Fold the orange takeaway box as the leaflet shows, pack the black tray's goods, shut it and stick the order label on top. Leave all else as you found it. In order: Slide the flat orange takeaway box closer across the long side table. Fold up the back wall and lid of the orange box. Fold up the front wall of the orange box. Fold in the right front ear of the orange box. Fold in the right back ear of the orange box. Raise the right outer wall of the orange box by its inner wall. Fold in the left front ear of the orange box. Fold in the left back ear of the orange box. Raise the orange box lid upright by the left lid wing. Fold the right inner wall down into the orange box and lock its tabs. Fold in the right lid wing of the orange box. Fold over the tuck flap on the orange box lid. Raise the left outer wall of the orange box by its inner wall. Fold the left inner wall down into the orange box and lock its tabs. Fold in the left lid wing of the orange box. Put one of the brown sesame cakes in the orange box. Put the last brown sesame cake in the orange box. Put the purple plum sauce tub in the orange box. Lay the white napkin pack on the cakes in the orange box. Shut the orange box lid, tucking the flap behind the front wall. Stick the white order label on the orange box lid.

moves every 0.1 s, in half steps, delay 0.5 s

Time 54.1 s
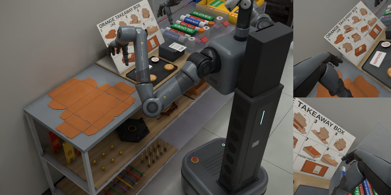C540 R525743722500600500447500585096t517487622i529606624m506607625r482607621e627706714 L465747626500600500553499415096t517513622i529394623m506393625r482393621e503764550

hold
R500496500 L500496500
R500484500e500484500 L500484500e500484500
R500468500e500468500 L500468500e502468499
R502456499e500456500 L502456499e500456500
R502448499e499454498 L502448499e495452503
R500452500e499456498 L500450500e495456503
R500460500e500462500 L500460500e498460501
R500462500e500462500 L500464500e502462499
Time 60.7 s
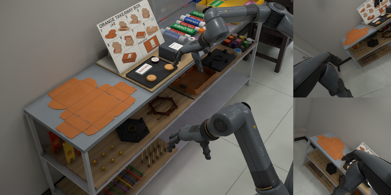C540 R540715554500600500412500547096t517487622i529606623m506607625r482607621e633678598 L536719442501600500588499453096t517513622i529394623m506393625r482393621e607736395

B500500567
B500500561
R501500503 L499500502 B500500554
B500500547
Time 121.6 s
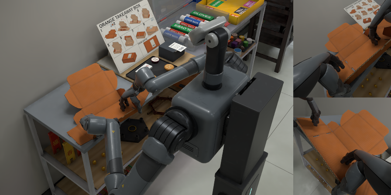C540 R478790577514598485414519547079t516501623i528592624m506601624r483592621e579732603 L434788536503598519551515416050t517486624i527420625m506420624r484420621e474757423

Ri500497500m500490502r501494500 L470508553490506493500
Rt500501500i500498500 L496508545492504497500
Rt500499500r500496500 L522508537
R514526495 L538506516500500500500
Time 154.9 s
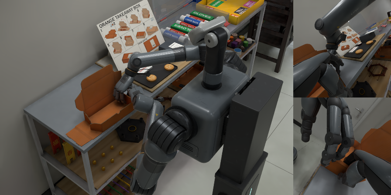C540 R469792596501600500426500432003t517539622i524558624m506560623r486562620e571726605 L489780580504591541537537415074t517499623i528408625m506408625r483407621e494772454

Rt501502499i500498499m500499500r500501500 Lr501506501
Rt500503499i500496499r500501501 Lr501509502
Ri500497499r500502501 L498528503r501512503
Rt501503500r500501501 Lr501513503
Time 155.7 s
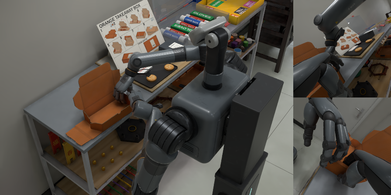C540 R469792596500600500426500432007t517537622i525559624m506561623r486564620e571726605 L487785579502590545534541416075t517499623i528408625m506407625r483400619e495773450

R499494502t500499500i500501500r500501500 Lr502520502
R499492502t500499500i500501500m500501499r500502500 Lr502521502
R499488504t500498500i500502500m500503500r500503500 Lr502522502
R499474504500502500500t500498500i500503500m500503500r500503500 Lr502523502
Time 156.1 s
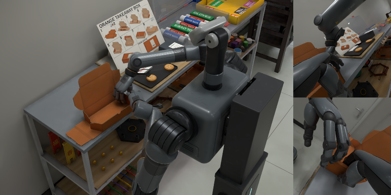C540 R469792596500600500426500432007t517536623i525558624m506561624r486565621e571726605 L487785579502589545534542416075t517499623i528408625m506407625r483400620e495773450

R498460503500504500500t500493500i501507500m500506501r499506500 Lr502524501
R498448503498504499500t500491500i501508500m500507501 Lr502524501
R499444504498506499500t500492500i501507500r500503500 Lr502525500
R499462504t500495500m500502501r500499500 Lr502526500
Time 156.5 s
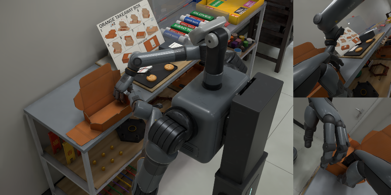C540 R469790596500600500426500432010t516535623i525560624m506562623r486566621e571725605 L487785579502589545534542416075t517499623i528408625m506407625r483402620e495773450

R500488503
Lr502527500
R499502502 Lr502528499
Rt501499500
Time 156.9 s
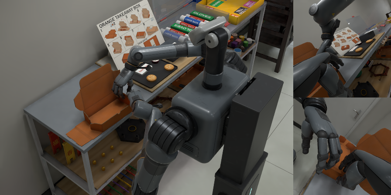C540 R469781596501600500424500435024t516528623i525567624m506569624r485572621e573722606 L487784579502589545534542416075t517499623i528408625m506407625r483403621e495773450

Lr503528499
Lr503529499
R498502503m500501500
Lr503530498
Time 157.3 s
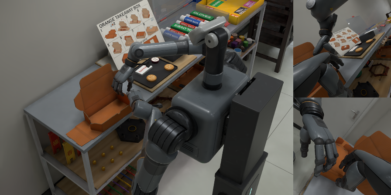C540 R469777596501600500424500436029t516524623i526570624m506570624r485570621e574720607 L487784579502589545534542416075t517499623i528408625m506407625r483404621e495773450

hold
Lr503530498
Lr503529498
R518492513495510496500 L502520497t500505500i500495500m500495500r502525500
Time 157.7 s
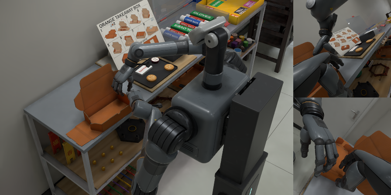C540 R469777596501600500424500435029t517524623i526570624m506570624r485570621e574720607 L487785579502589545534542416075t517499623i528408625m506407625r483404621e495773451

R550478530484528491500e553472510 L502498497t500508500i501492500m500493500r502523501
R562474540475540486500 L501480496489500492500m500493500r502520501
R548480542471546488500 L494456498492498494500r499487501
R531490536468548489500 L472460484486494495500r498476500
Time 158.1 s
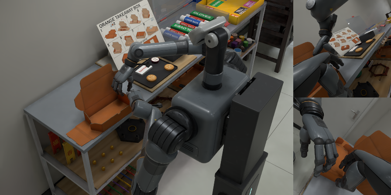C540 R469777597501600500424500435030t517524623i526570624m506570625r485570621e573720607 L487784580502589545534542416075t517499623i528408625m506407625r483406621e494773451

R520494533467548490500 L441468468475488493500r498476499e456482515
R514496531467548490500 L420478457465484493500r499486498
R509496532468548493500 L414484455462486494500
R501498531468548499500 L410494459458492496500
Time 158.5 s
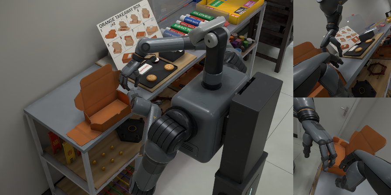C540 R479773603506599486411499454030t517524623i526570624m506570625r485570621e582716608 L487781579505591541535537414090t517506623i528400625m506401625r485427622e493772452

R491500528471550505500 L408504465454502498500
R481500525471550508500 L421520475458508498500
R477502523472550511500e521500496 L444536485471508498500
R477502523472550511500 L467550490484504501500
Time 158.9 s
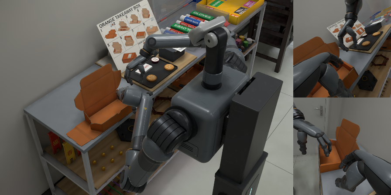C540 R483771609503592460401499489030t517524623i526570624m506570625r485570621e590715608 L474775571506597523545518412091t517507623i528400625m506400625r483401621e485769455

R479500521472550511500 L486558495494502501500
R471500521476542509500 L500556497
R456502524484528505500 L501544498
R440504530493516502500 L500534500
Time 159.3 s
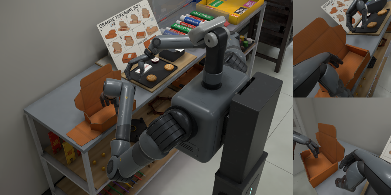C540 R480771614482580443404497527030t517524623i526570624m506570625r485570621e594716607 L456778563509599492543489410091t517507623i528400625m506400625r483400621e473762462

R430506532 L499532502
R443504525500502500500 L501528498
R472504511 L501526496
hold
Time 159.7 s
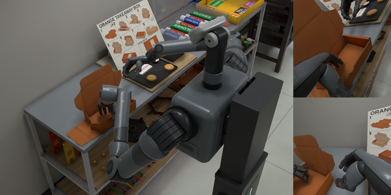C540 R473770619457566439418500558030t517524623i526570624m506570625r485570621e597716607 L454789562509599488541485410091t517507623i528400625m506400625r483400621e472761461

Lm500496502
Lm500495502
hold
R496504502 Lm500494502
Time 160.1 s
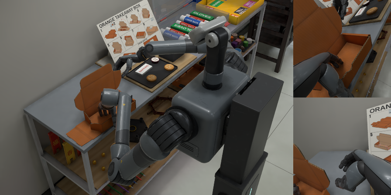C540 R460770625453564439421500561030t517524623i526570624m506570625r485570621e584720607 L453792562507599490542489410089t517507623i528400625m506402623r483400621e474762459

R495504504
Lm500493502
Lm500493502
Lm500492502
hold
R494504501 Lm500491501
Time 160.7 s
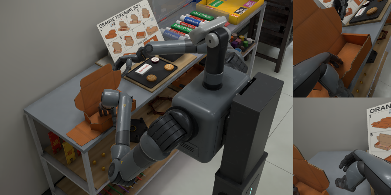C540 R461771625453565440421500561030t517524623i526570624m506570625r485570621e584721607 L453792562506599491542490410089t517507623i528400625m506402624r483400621e474763459

R482508491e489496502 Lm500491501
R471510478500498500500e478496503 Lm500490501
R473508472
R486508472
R506504472 Lm500489500
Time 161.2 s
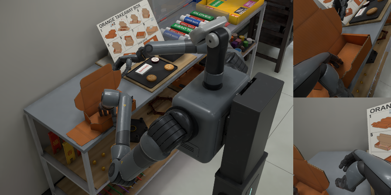C540 R460771625453565440421500561030t517524623i526570624m506570625r485570621e583721607 L453792562506599491542490410089t517507623i528400625m506402625r483400621e474763459

R520504470
R524504465 Lm500488500
R521504463t500498501
R512502461 Lm500487500
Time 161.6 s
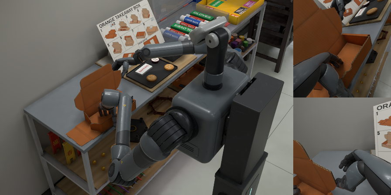C540 R456772619454565439421500561030t517524623i526570624m506570625r485570621e581720607 L453792562506599491542490410089t517507623i528400625m506402625r483400621e474763459

R499498459t500494501
R484494458t501491502
R473492462t501491501 Lm500486499
R463496469t502493501 Lm500486499
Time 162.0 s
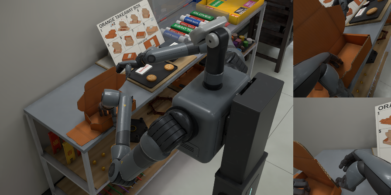C540 R461772612453565440421500561026t517527623i526570624m506570625r485570621e586717608 L454792562506599491542490410089t517507623i528400625m506402625r483400621e474763459

R459498479 Lm500486499
R470502490t503499500 Lm500486499
hold
R495504504t502502500 Lm500485499
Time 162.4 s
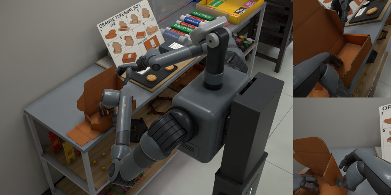C540 R461770604454565440421500561030t515524624i526570624m506570625r485570621e589715608 L454792562505599491542490410090t517507623i528400625m506402625r483400621e474763459

Rt502503500
Rt502504500
Rt501501500i500498500m500497500r500497500
R492504504t500501500i500496500m500495500r500495500
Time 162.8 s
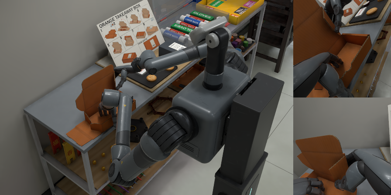C540 R455769599454565439421500561035t516519624i526570624m506570625r485570621e585720607 L454792562506599491542490410090t517507623i528400625m506401625r483400621e474763459

R489504504r500495500 Lm500485499
R489504504i500496500m500495500r500495500
R491506506i500502500m500495500r500495500
R491506506m500495500r500495500
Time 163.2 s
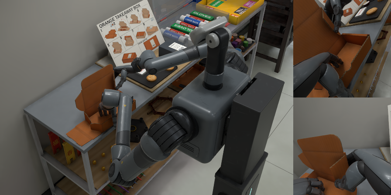C540 R455769599454565439421500561033t517521624i526570624m506570625r485570621e585720607 L454792562506599491542490410090t517507623i528400625m506401625r483400621e474763459

R489506504t500504499i500500501m500500499 Lm500484498
R489506504t501520495i499490498m500497498
R489506504t503535488i498481494m500493496e493492502
R490504503t505541482i498477490m500488495r501493497e493492502 Lm500487499
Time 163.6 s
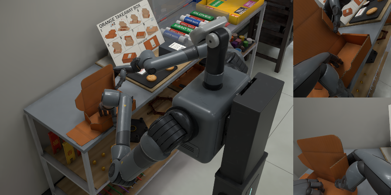C540 R454769599454565439421500561028t517520624i525566624m506565625r486564621e584720607 L454792562506599491542490410090t517507623i528400625m506400625r483400621e474763459

R492504504t503526489i499482493m500489496r500494498e494498501
R492502504t502515495i499485495m500490497r500497499e496502499 Lm500489500
R490502503t502513495i499487495m500491497 Lm500490500
Rt503518493i499485494m500491497r500498499 Lm500491500
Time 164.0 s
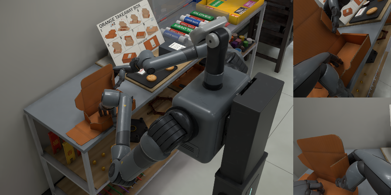C540 R453769599454565439421500561018t517528622i525563624m506562624r486561621e583720607 L454792562506599491542490410091t517507623i528400625m506398624r483400621e474763459

Rt503522489i499483492m500490495r500497499
Rt504526487i498481491m500489495 Lm500492500
Lm500493501
Rt503522491i499484494m500489496
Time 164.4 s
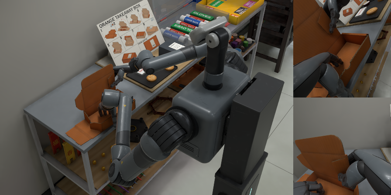C540 R452770600453565440421500561002t517539620i524558623m506557623r487557620e581720607 L454792562506599491542490410092t517507623i528400625m506396624r483400621e474763458

R497504500t501508497i500494498m500496498r500499500 Lm500494501
R500504500t500499500i500501500m500501500r500501500 Lm500494501
R500504500i500502500m500502500r500502500 Lm500494501
R502504504t500498500i500502500m500502500r500502500 Lm500495501
R509502512t500498500i500502500m500502500r500503500
R517498518t500494501i501506500m500507500r499506500 Lm500496501
R525494527t500485501i501514500m500513499r499513500
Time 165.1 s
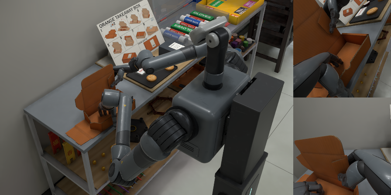C540 R452769600453565440421500561003t517538621i524557623m506557623r487556620e581719607 L453792562505599492542490410092t517507623i528400625m506397624r483400621e474763459

R529492532t500479502i502520500m500516500r499516501 Lm500497501
R530490533i501514501m500513501r499513501
R533490533t500493501i500504501m500506501 Lm500498501
R544484538t500500501
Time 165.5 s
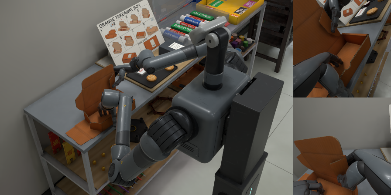C540 R454769601454565439421500561011t517534621i525561624m506561624r486560620e582719607 L453792562506600492542490410092t517507623i528400625m506397624r483400621e474763458

R551476542t500503500r500501500 Lm500498501
R554468538504500498500t500502500 Lm500499501
R544460531507502498500
R520458513514506495500e525444497 Le501500506
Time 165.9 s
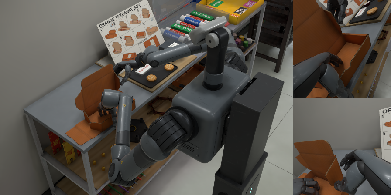C540 R461767607453565440421500561048t517514623i527580624m506577624r485576621e587713608 L453792562505600492542490410091t517507623i528400625m506398624r483400621e474763458

R496456495519506495500 Lm500500502
R486454482521506496500
R477452475525508494500e506514499
R459444464534510495500e486536505
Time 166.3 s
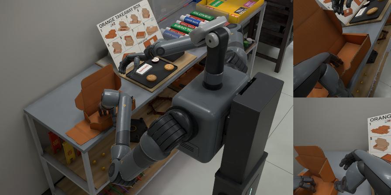C540 R472760615453566441421499562045t517516623i526577625m506578624r485577621e597706608 L453792562505599492542490410091t517507623i528400625m506398624r483400621e474763459

R437436454539512495500e457536510 Lm500501502
R420438447539510495500
R411444442538508496500
R409448441538508496500 Lm500502502
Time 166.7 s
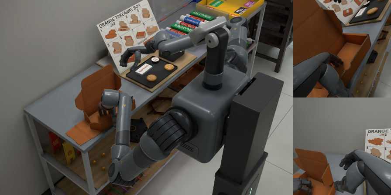C540 R473750614453576454424492565045t517516623i526577625m506578624r485577621e601698607 L453792562506600492542490410091t517507623i528400625m506398624r483400621e474763459

R426458451531508496500
R459478474517504498500
R488498496 Lm500502502
hold
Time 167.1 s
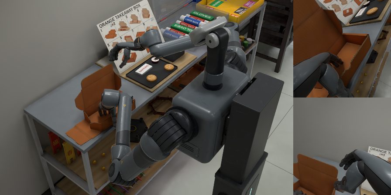C540 R459737603454587481429476566045t517516623i526577625m506578624r485577621e592705609 L453792563505600492542490410091t517507623i528400625m506398624r483400621e474763459

hold
Lm500503502
R496504502t500502500i500498500m500499500r500498500
R496520502t500505500i499494500m500495500r500495500e504498501
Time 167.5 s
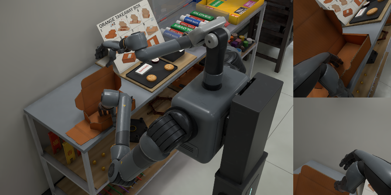C540 R447729595455590499431466564045t517516623i526577625m506578624r485577621e572708609 L453792563506600492542490410091t517507623i528400625m506399624r483400621e474763459

R498542503502500501500e501512498
R496554505t500504500i499494500m500495500r500495500
R496554505t500504500i499494500m500495500r500495500
R498540503500500500500i499494500m500495500r500495500
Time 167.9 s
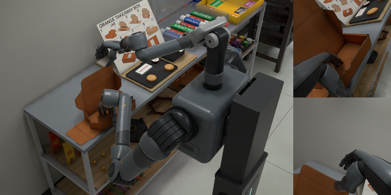C540 R447729595455589499431466564045t517516623i526577625m506578624r485577621e572708609 L453792563505600492542490410091t517507623i528400625m506399625r483400621e474763459

R498524503t500504500i499494500m500495500r500495500 Lm500503501
R496514502502500501500t500504500i499494500m500495500r500495500
Rt500504500i499494500m500495500r500495500 Lm500504501
R499504502t500504500i499493499m500495500r500495500 Lm500504502
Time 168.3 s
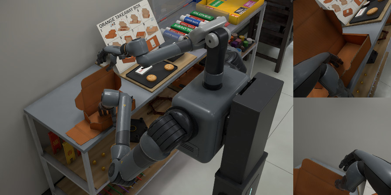C540 R447737596454589500431465563034t517521623i526571625m506572624r485572621e573710609 L453792563505600492542490410091t517507623i528400625m506399625r483400621e474763459

R499504502t500504500i499493499m500495500r500495500
Rt500505500i499494500m500495500r500495500
R496504502t500505500i500496500m500495500r500495500
Rt500505500i500495500m500495500r500495500
